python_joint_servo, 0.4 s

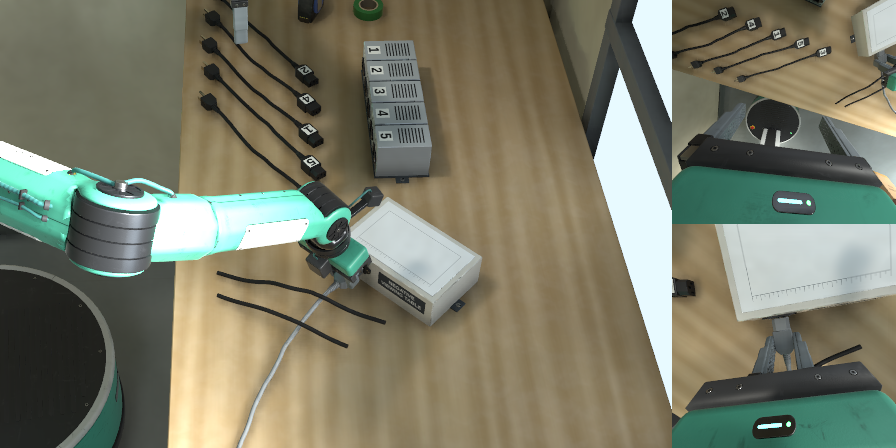R joints 103 46 -132 84 -73 41 173, 697 -335 45, 25 19 -95, 61 -80 0, 26. L joints 107 15 -87 86 -74 98 -107, 578 -12 338, 0 0 -100, 0 -100 0, 110. Torso joints 596. Camera 415 -1452 1424, 16 66 -74, 98 -20 3
right.servo_j([1.802, 0.797, -2.297, 1.474, -1.280, 0.717, 3.012])
right.gripper.move(0.026)
left.servo_j([1.865, 0.257, -1.520, 1.498, -1.296, 1.714, -1.872])
left.gripper.move(0.110)
torso.move(0.596)

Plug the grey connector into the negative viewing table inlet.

right.servo_j([1.792, 0.778, -2.288, 1.451, -1.270, 0.723, 3.008])
right.gripper.move(0.000)
left.servo_j([1.864, 0.257, -1.520, 1.496, -1.297, 1.714, -1.874])
